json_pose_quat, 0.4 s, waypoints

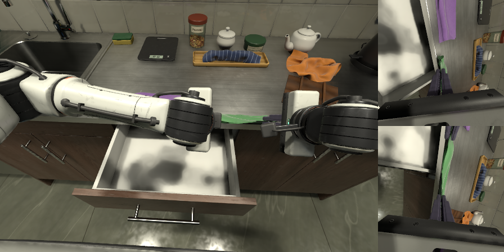R 472 -210 961, 66 1 -75, 75 0 66, 3. L 471 -31 960, 65 -17 -74, 75 0 66, 5. Base. Head 3 52. Camera 145 4 1343, 61 3 -79, 5 -100 0
{"right": {"position": [0.472, -0.210, 0.961], "rotation": [0.247, 0.661, 0.662, 0.253], "gripper": 0.003}, "left": {"position": [0.471, -0.031, 0.960], "rotation": [0.302, 0.681, 0.639, 0.192], "gripper": 0.005}, "base": [0.000, 0.000, 0.000], "head": [0.052, 0.909]}

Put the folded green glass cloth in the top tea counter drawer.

{"right": {"position": [0.453, -0.181, 0.980], "rotation": [0.217, 0.671, 0.674, 0.220], "gripper": 0.005}, "left": {"position": [0.453, -0.002, 0.980], "rotation": [0.270, 0.686, 0.656, 0.161], "gripper": 0.006}, "head": [0.051, 0.907]}
